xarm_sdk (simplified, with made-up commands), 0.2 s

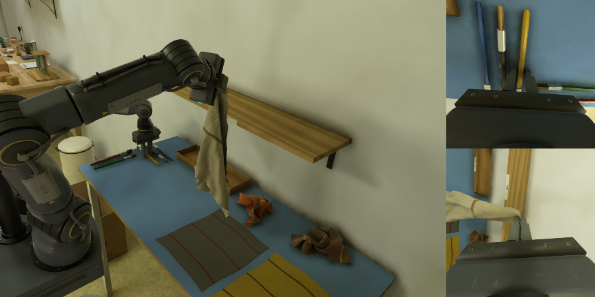R 469 -303 516, 80 38 -47, 42 20 88, 2. L 563 290 13, 0 0 -100, -100 0 0, 19. Base. Camera -74 -911 784, 60 64 -48, 75 -66 6
right.set_servo_cartesian([469.0, -303.0, 516.0, 117.9, -0.2, 115.2])
right.set_gripper_position(15)
left.set_servo_cartesian([562.9, 289.5, 13.3, 180.0, -0.1, -89.7])
left.set_gripper_position(143)
base.move(0.0, 0.0, 0.0)

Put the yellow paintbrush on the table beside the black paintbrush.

right.set_servo_cartesian([469.0, -303.2, 516.1, 117.8, -0.2, 115.2])
right.set_gripper_position(0)
left.set_servo_cartesian([562.9, 289.6, 17.9, 180.0, -0.1, -89.7])
